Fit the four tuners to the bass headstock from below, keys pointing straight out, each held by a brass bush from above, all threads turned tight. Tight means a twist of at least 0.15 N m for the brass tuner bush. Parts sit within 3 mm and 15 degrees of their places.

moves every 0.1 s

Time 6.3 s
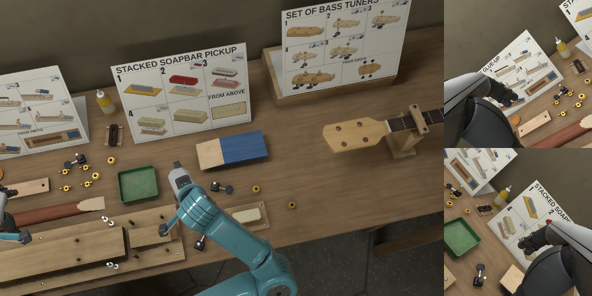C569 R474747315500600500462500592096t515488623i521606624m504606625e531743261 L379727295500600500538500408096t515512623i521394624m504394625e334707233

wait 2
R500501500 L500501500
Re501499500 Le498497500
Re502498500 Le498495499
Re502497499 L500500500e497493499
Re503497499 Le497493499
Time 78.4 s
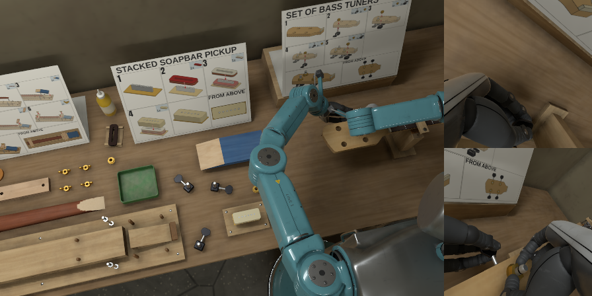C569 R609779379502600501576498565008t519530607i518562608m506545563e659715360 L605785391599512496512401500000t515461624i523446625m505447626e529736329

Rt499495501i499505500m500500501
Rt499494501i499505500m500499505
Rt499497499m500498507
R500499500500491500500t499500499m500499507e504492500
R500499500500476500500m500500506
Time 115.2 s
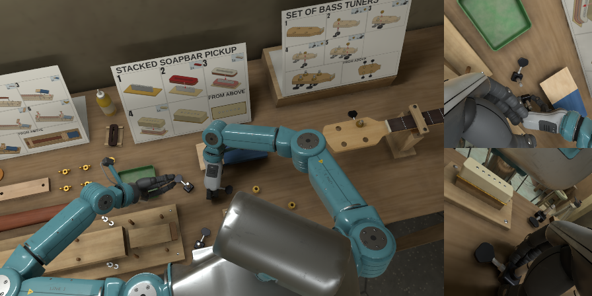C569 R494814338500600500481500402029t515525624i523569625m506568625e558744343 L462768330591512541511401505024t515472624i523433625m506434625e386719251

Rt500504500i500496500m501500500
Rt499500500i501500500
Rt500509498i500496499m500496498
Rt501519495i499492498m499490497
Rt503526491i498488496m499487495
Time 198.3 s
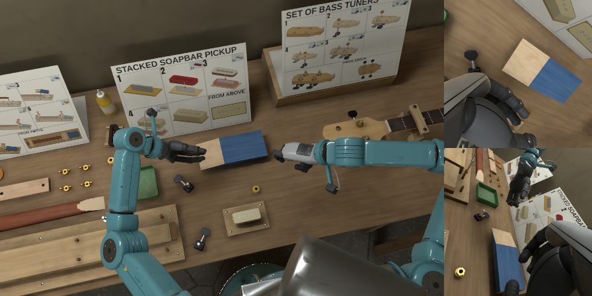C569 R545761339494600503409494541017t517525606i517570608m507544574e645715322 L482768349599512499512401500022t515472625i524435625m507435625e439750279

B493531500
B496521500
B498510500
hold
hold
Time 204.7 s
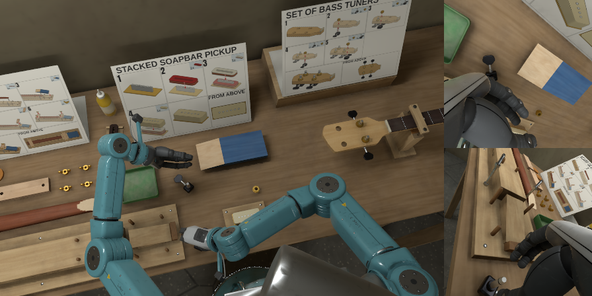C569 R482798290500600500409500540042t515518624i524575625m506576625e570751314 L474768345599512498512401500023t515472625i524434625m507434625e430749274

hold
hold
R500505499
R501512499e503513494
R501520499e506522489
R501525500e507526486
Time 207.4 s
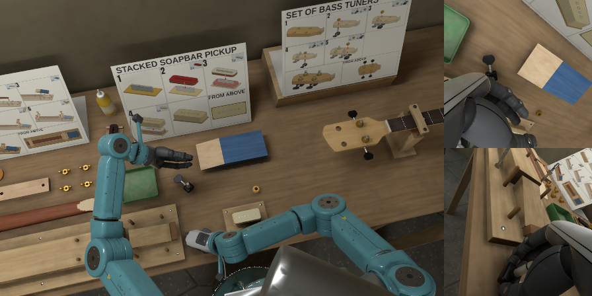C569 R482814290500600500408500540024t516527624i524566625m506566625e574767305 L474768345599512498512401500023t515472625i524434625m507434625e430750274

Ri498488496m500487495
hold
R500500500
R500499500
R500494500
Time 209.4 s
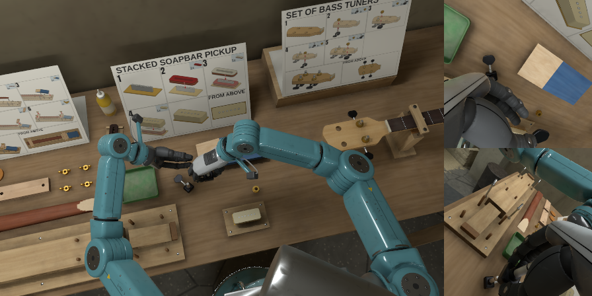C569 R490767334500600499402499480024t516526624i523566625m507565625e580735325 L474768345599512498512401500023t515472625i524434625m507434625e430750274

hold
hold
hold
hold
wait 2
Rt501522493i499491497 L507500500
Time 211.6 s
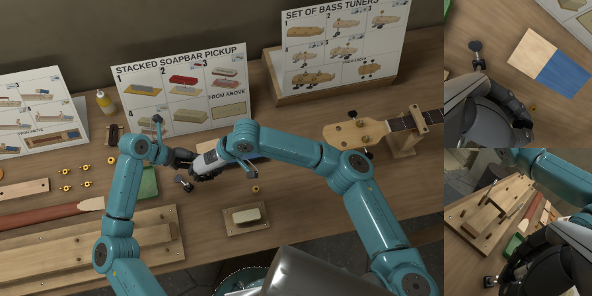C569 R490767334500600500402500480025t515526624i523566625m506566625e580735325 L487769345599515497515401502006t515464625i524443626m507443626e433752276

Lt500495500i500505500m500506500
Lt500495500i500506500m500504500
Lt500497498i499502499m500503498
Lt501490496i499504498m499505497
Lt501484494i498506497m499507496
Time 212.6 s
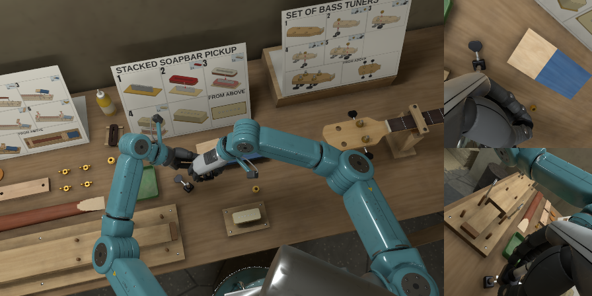C569 R490767334500600500402500480029t516524624i524568626m506567625e580735325 L487769345599515497515401502000t515461624i523446625m507446626e433752276

Rt500498500i500502500m500502500
Rt500495500i500505500m500506500
Rt500496500i500505500
Rt500498500
hold
hold
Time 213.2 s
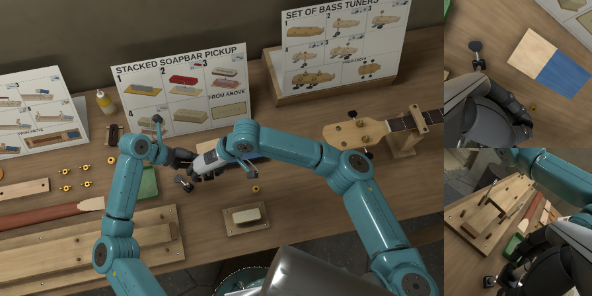C569 R490767334500600500402500480039t515520624i524573625m506573625e580735325 L487769345599515497515401502000t515461624i523446625m507446626e433752276

R500496500
R500491500
R500479499
R500469499
R500465500e496478503
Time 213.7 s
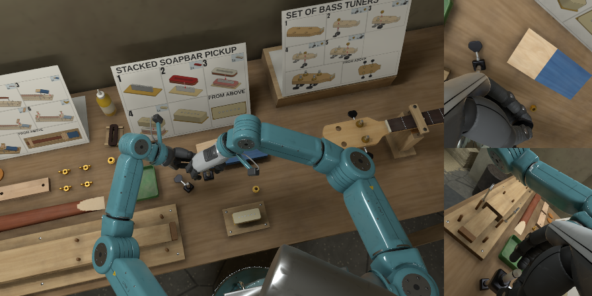C569 R490759334499600500402499480039t515520624i524573625m506573625e579731325 L487769345599515497515401502000t515461624i523446625m507446626e433752276

R500468500e496477503
R500475500
R500485500
R500493500
hold
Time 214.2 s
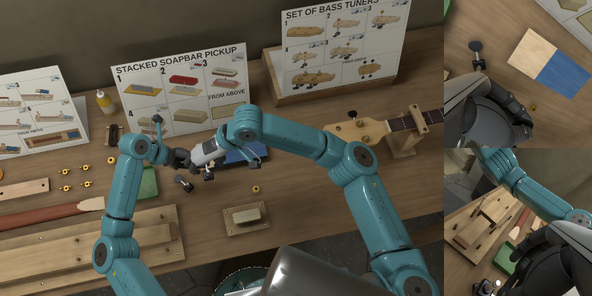C569 R490748333500600500402500480039t515520624i524573625m506573625e578723326 L487769345599515497515401502000t515461624i523446625m507446626e433752276

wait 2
Rt500499500i500502500m500499500
Rt500493502i499509502m499490495
Rt500481502i496521502m499478479
Rt500473500i495524500m499472460
Rt500475497i494522496m500481456
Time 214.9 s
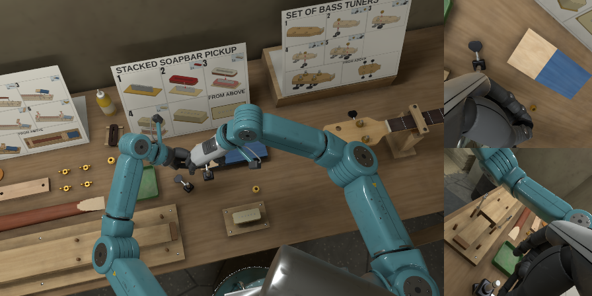C569 R490748334500600500402500480054t515503626i521593628m505551605e578723326 L487769345599515497515401502000t515461624i523446625m507446626e433752276

Ri498513497m501492471 Lt501486495m499509496
Ri496507498m501500488
Rm501500496
Rm500500498
R509497501500499500500t500505501i499495501
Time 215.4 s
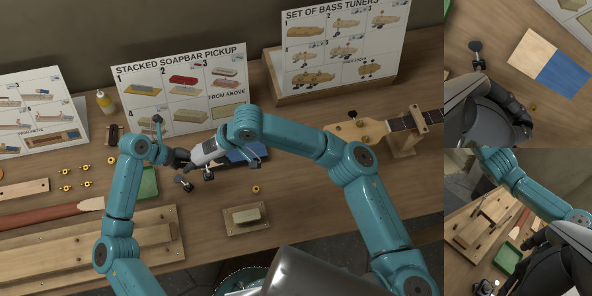C569 R490748334500600500402500480072t515488623i515605624m506544575e578723326 L487769345599515497515401502000t515461624i523446625m506445626e433752276

R525493502500496500500t500511502i500490502
R539496504500493500500t500512501i500485501
R546505504500492500500t500512499i500486495
R542520503500493499500t500510494i500488490
R533535503500494499500t500511487i501488483
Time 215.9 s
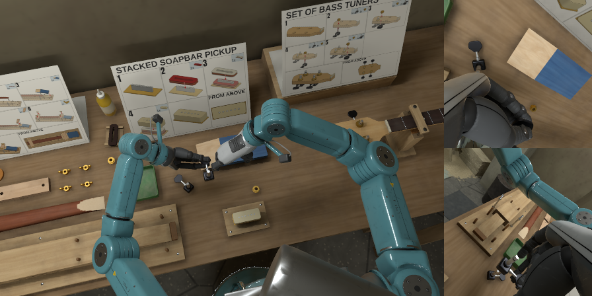C569 R508750335499600500405500470045t515504623i515586621m506544574e594728328 L487769345599515497515401502000t515461624i523446625m506445626e433752276

R526547502499495499500t500511484i501490487
R522553501499496500500t501510487i501490492
R520555501500497500500i500497498e522526490
R520555502500497500500i500496500
R520554502500496500500t500504499
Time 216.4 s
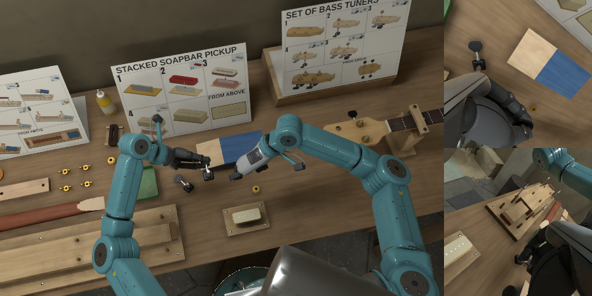C569 R520777336500600500407500463026t517518607i516574608m506544574e606743323 L487769345599515497515401502000t515461624i523446625m506445626e433752276

R520555501500496499500t499501500i500498500
R516553502t500505499i501496498m500500498 Lt502485495i499506498m499510495
R511549501500498500500t500503500i500499500m501500500
R507540500i500497499m500500499
R502529500t501499500i500502501m500500501
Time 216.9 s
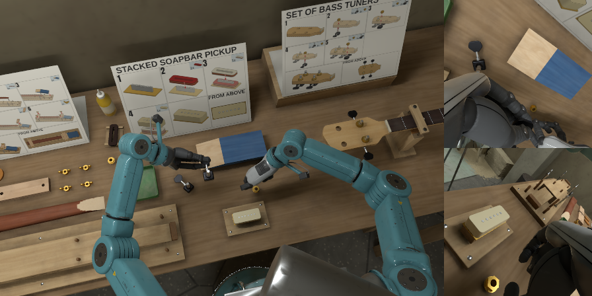C569 R528804337500600499409500458020t516522606i517570607m507544574e611754317 L487769345599515497515401502000t515461624i524446625m506446626e433752276

R500517500t501500500
hold
R500501500
hold
hold
R500504500500501500500t500501500i500499500
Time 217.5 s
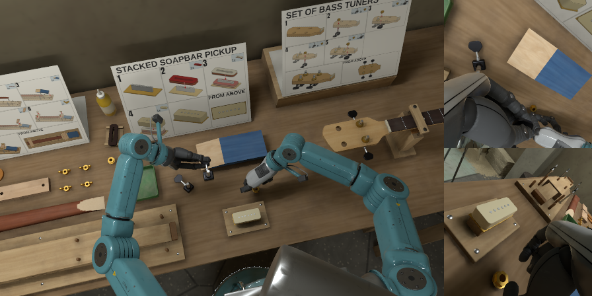C569 R528808337500600500409500458020t517522606i517572608m506544574e610756316 L487769345599515497515401502000t515461624i524446625m506446626e433752276

R500509500500502500500t500503499i500496499m500500499
R500515500500502500500t500501500i500499500m500499500
R500518499500502500500t500504499i500497499m500500499
R500516499t500499500i500499500m500500501
R500513500t500502499i501497499m500500499
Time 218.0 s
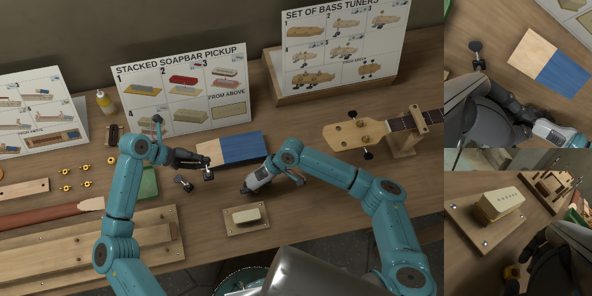C569 R528816337500600499408500461016t517525606i517568607m506543574e609759314 L487769345599515497515401502000t515461624i524446625m506446626e433752276

R500509500t500499501i500501501m500500501
R500505500
R500502500
hold
hold
Rt500505500i500495500
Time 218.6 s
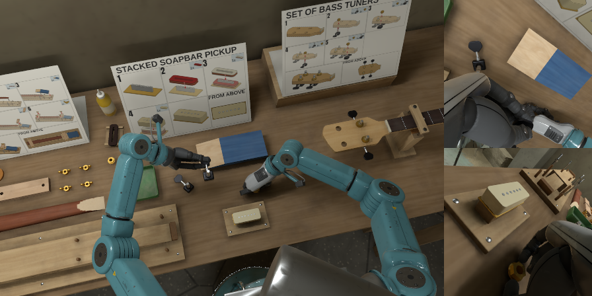C569 R528818337500600500408500461017t517524606i517569608m506543575e609760313 L487769345599515497515401502000t515461624i524446625m506446626e433752276

hold
Ri500495500
Ri501495500
Ri501495500
Rt500502500i500497500
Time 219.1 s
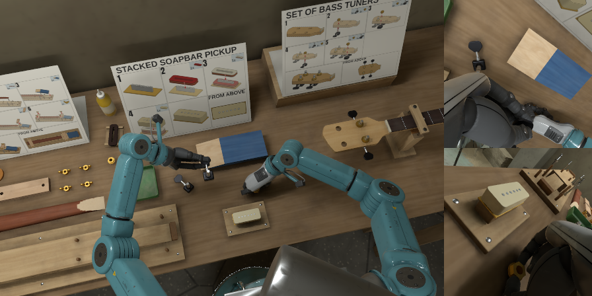C569 R528818337500600500408500461009t517529607i518563608m506543574e609760313 L487769345599515497515401502000t515461624i524446625m506446626e433752276

Rt500500499i500498499m500500499
Rt500501499i500498498m500500497
hold
Rt501504499i501496499m500500497
Rm500500497
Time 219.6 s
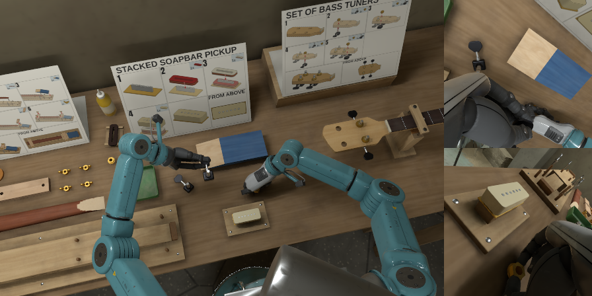C569 R528818337500600500408500461008t517530606i518562608m506543572e609760313 L487769345599515497515401502000t515461624i524446625m506446626e433752276

Rm500500497
hold
R500498500e502497503
R500492500
R500477500
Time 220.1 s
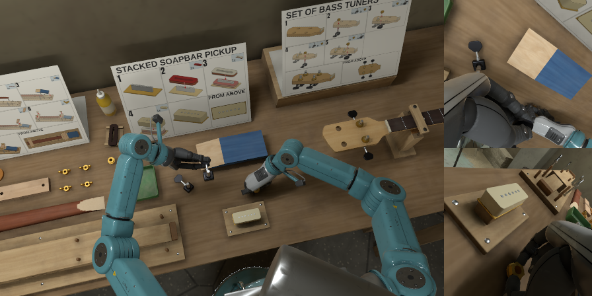C569 R528816337500600500408500461008t518530607i518562608m506543569e609759315 L487770345599515497515401502000t515461624i524446625m506446626e433753276

R500458500
R500446500500499500500t500504498i501494497m500501498
R500443500500498500500
R500442500500497500500
R500442500499497500500t500505497i501493496m500500498e500472513
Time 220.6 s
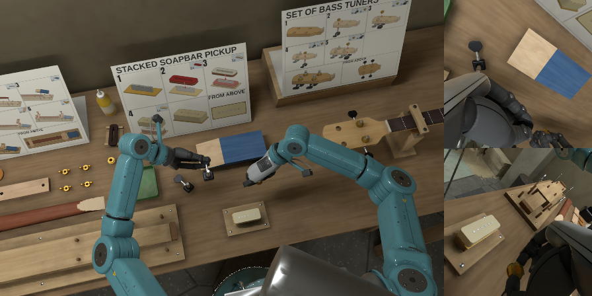C569 R528790337500600500409500459008t518530607i518562608m506544567e612749320 L487769345599515497515401502000t515461624i524446625m506446626e433752276

R501442500499497500500
R501443500500497500500t500506497i501492496m500500497
R500448500500495500500
R500457500499492499500
R500471501499492500500
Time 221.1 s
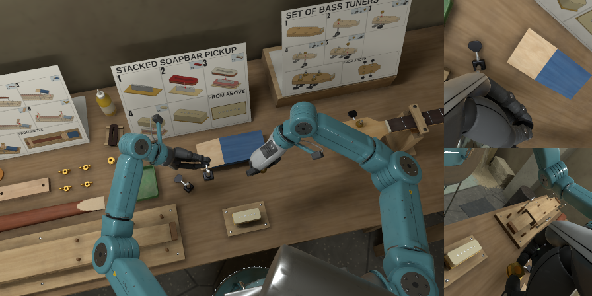C569 R528761337500600500413500451008t518530607i518562608m506544564e609735325 L487769345599515497515401502000t515461624i524446625m506446626e433752276

R500487501500495500500
Lt503486494m499510494
hold
R500501500
B501497500
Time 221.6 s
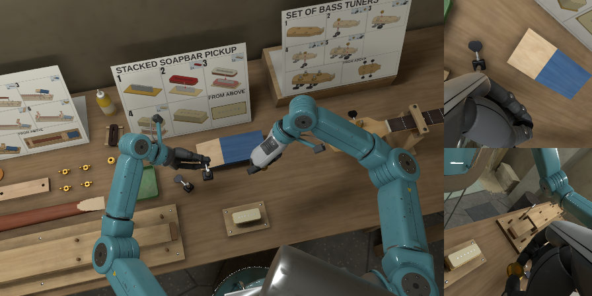C569 R528758337500600500415500447008t518530607i518562608m506544564e608733326 L487769345599515497515401502000t515461624i524446625m506446625e433752276

B502490500
B505479501
B508468501
B510458501
B512451502
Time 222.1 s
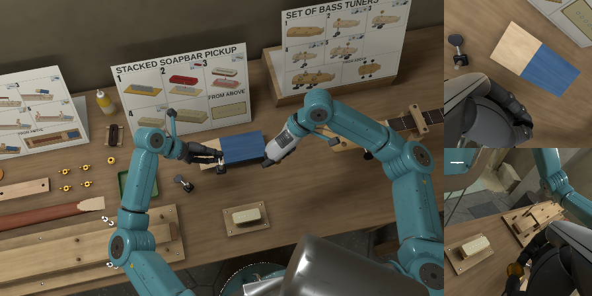C569 R540758343500600500415500447008t518530607i518562608m506544564e620733332 L499769351599515498515401502000t515461624i524446625m506446625e446752281

B513445502
B514440502
B515437502
Lt502485495m500508496 B515437502
B514439502
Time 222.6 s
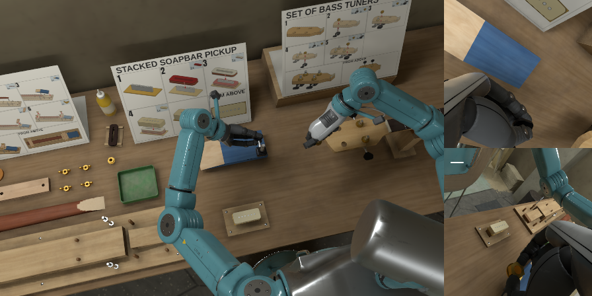C569 R571758358500600500416500446008t518530607i518562608m506544564e650733348 L529769365599515498515401502000t515461624i524446625m506446625e476752295

B514443502
B513449502
B511456502
B508464501
B506473501
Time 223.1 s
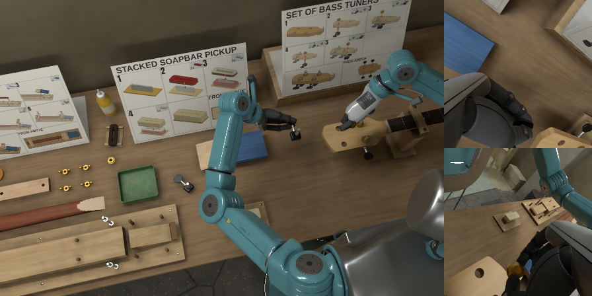C569 R595758370500600500416500446008t518530607i518562608m506544564e675734361 L554770378599515499515401503000t515461624i524446625m507446625e501752307

B504483501
hold
hold
hold
hold
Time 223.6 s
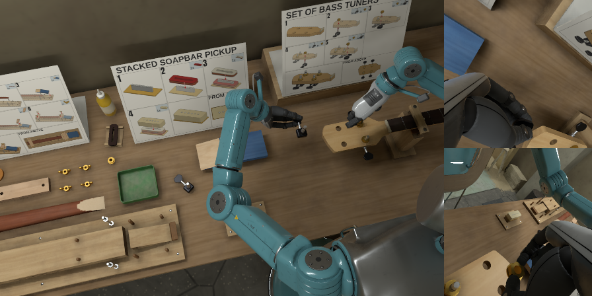C569 R598758372500600500416500446008t518530607i518562608m506544564e678734363 L557769379599515499515401503000t515461624i524446625m507446625e505752309

hold
hold
hold
R498502500500494500500 L511519503500500499500
R497504502500486500500 L522538507500500498500
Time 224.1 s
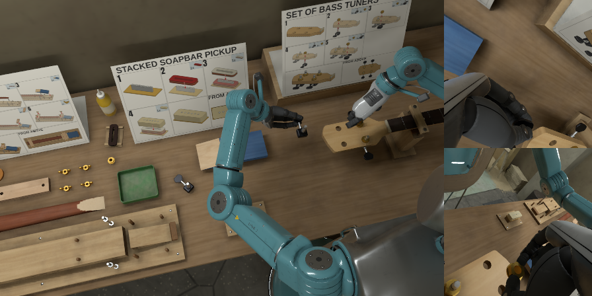C569 R598759372500600500418500443008t518530607i518562608m506544564e677734363 L558772380599515499515401502000t515461624i524446625m507446625e506754309

R494508504500475500500 L527549508500501498500
R491511504500465500500 L525550508
R489512503500459500500e454484502 L527543508501500499500
R488513504500457500500e451472500 L530532508
R489513505501458500500e449468496 L533517507
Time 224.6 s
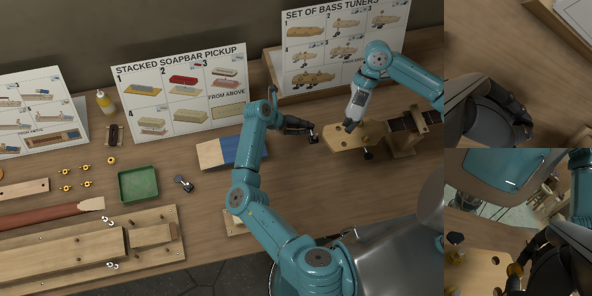C569 R594764374500600499467499406008t518530607i518562608m506544564e657727363 L573795384599511498511401501000t515461624i524446625m507446625e518762312

R490514505501461500500e450475489 L535505507
R493515503501473500500e462487490 L532498507
R496515502501487501500e482496494 L526494506
R500510502 L515490503
R501504501501499500500 L505485501
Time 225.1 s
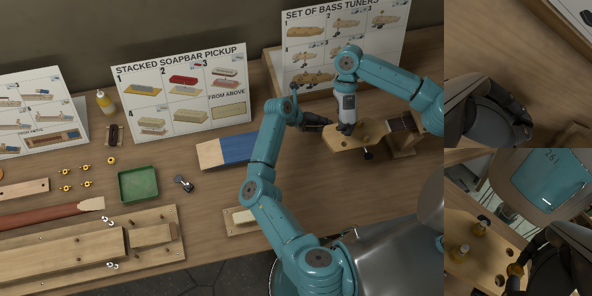C569 R591771376500600500507500400008t518530607i518562608m506544564e641721360 L588794387599512499512401502000t515461624i524446625m507446625e526762317

L500483500
L499484500
L500489500
L500493500
L500496500
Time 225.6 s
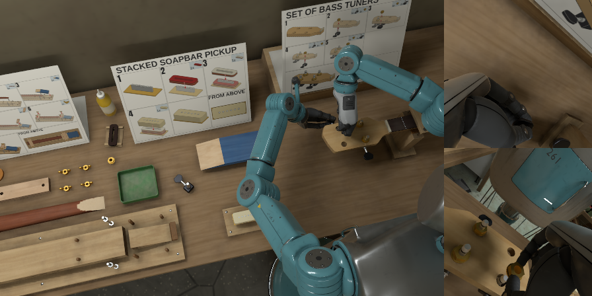C569 R591772376500600500508500400008t518530607i518562608m506544564e641721360 L588788387599512499512401501000t515461624i524446625m507446625e525760317

hold
hold
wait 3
R499499499 L499500499
hold
hold
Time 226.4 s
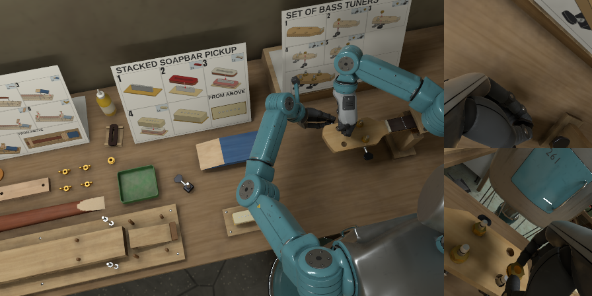C569 R590771375500600500508500400008t518530607i518562608m506544564e641721360 L587787387599512499512401501000t515461624i524446625m507446625e524760317

hold
L501500500499500499500
L501500500499499499500
hold
L500499500500499500500
L500497500
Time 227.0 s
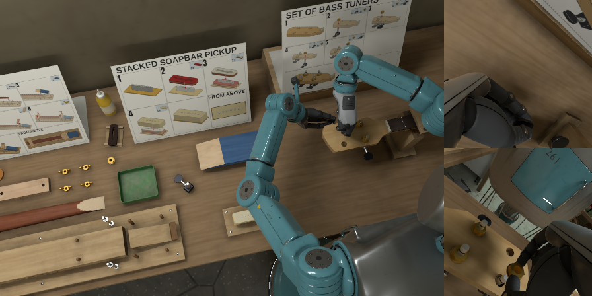C569 R590771375500600500508500400008t518530607i518562608m506544564e641721360 L588787387599511500511401502000t515461624i524446625m507446625e524760317

L500495500
Rt499507496i501493497m500501499 L500495500
L500496500
L500497500
L500497500
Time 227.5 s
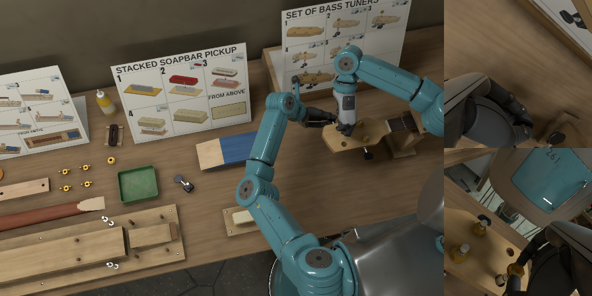C569 R590771375500600500508500400008t517531607i518562608m506545563e641721360 L588785387599511500511401502000t515461624i524446625m507446625e524760317

hold
hold
hold
R500500500499503499500
R500500501499506499500
